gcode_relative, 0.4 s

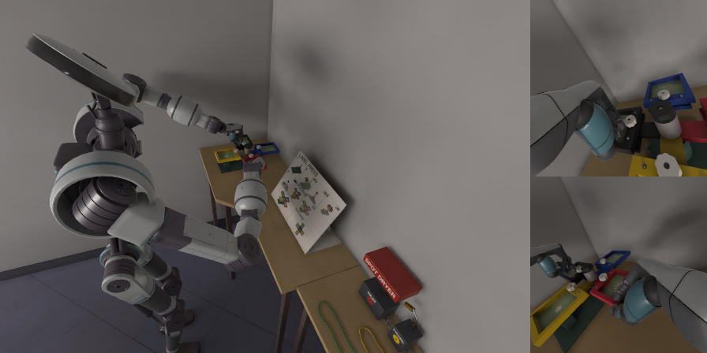R 593 364 93, -24 70 -67, 94 33 0, 1, tips 23 42 153, 26 71 155, 9 56 78. L 624 627 114, 32 9 -94, -82 -47 -33, 0, tips 30 -54 100, 26 -60 154, 8 -54 93. Base. Camera 200 -828 1019, 30 72 -62, 93 -36 3

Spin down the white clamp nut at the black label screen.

T1 G91 G1 X0.0 Y0.0 Z0.0 A0.0 B0.0 C0.0 S0.0
T2 G91 G1 X33.8 Y-11.3 Z-0.4
M100 (base) 0.3 -0.1 0.0
